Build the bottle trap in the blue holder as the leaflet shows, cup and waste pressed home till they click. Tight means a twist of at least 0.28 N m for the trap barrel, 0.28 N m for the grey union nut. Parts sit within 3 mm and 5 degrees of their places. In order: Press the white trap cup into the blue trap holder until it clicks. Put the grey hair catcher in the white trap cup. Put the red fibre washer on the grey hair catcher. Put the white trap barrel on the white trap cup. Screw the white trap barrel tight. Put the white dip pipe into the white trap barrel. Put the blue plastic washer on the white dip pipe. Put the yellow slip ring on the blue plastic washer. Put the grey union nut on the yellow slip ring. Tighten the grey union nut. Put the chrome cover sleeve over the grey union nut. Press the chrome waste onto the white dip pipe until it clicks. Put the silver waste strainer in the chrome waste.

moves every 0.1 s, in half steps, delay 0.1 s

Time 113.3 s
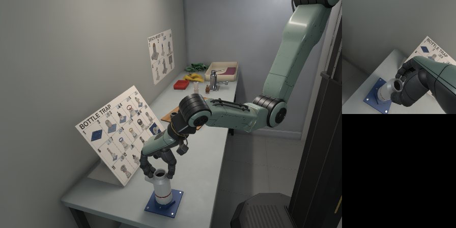C528 R479618376501600501403501525044t519524649i530587650m507588650r487551568e578590414

R502500501497430501500i500501500r500499507
R502500501498430499500r500500505
R500500500498430499500r500500503
R498500499498432499500
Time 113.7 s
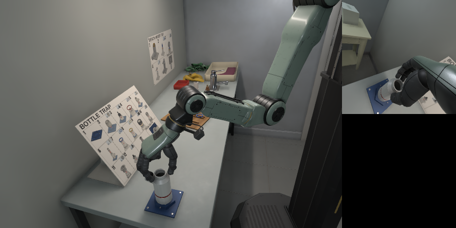C528 R479618376500600501404500471046t519523649i530588650m508588650r487549578e580592421

R498500499498432499500
R500500500498430499500
R501500503498428499500
R499500502498426499500
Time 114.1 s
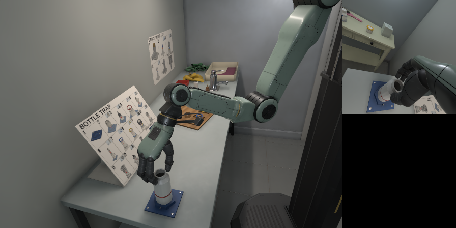C528 R479618376500600501432500427046t519523649i530588650m508588650r487548579e574590424

R498500499499424497500
R500500500501422498500
R500498500501418498500
R500498500499418497500
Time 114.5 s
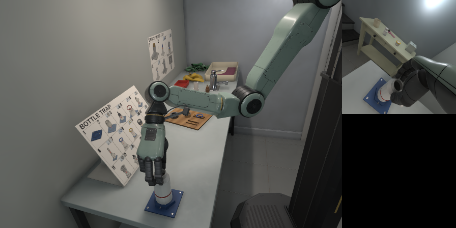C528 R479619376499600500484500401046t519523649i530588650m508588650r487548579e561583425

R500498500499422497500
R502498501501450498500
R500496500501482498500
R502498501
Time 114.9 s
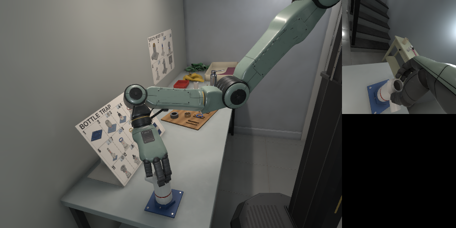C528 R479619376499600500536500407046t519523649i530588650m508588650r487548579e547572422

hold
Rt500502500i500499500m500499500
Rt500506500i500495500m500496500
Rm500495500
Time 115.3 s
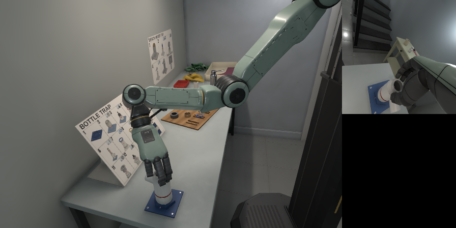C528 R479618376500600500537500407045t519524649i530588650m508588650r487548579e546571421

Rt500504500i500496500m500495500
R500500500t501505499i500499500m500499500
R500500500500514500500t501511498i500496499m500498499r500500497
R501500498500532500500t501514497i500495499m500496498r500500496
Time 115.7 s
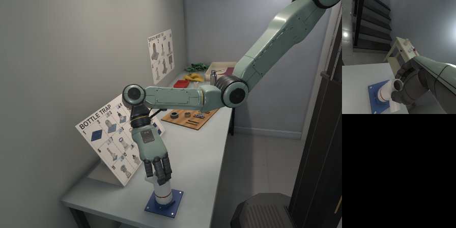C528 R479618376500600500537500407036t519528649i530583650m508583650r487548579e546571421

R503502499500554500500t501512497
R503500499500574500500t502513498i499494499m499494499r500500497
R503500499499582502500t502512498i499495499r500500497
R501502498499584502500t502511498m500495499r500500497
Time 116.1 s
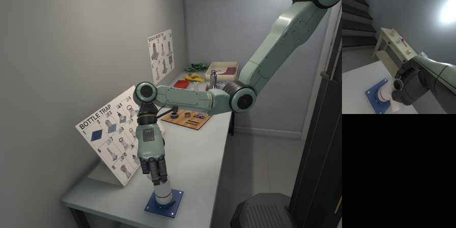C528 R479618377501600500498500400034t518530648i531582650m508584649r487548575e556580424

R501502498500580500500t502510498i499496499m500496499r500501497
R501502498502576501500t502508498i499497499m500498499r500501497
R501502498502574501500t502506499i500498500r500501497
R501502498502570501500t503506499i500499500m500499500r500501498
